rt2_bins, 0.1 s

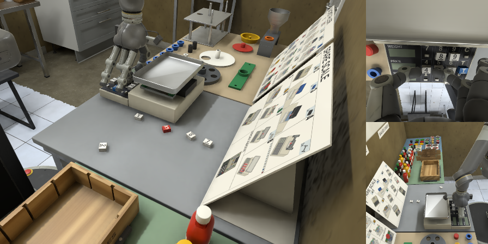R 341 418 51, 0 -4 -100, 6 -100 4, 21, tips 0 -24 158, 30 120 161, 0 21 160, -30 120 161. Camera 847 -178 470, -35 69 -63, 86 50 7

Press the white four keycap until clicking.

0 128 127 131 125 128 128 221 128 128 128 128 128 128 128 128 128 128 128 128
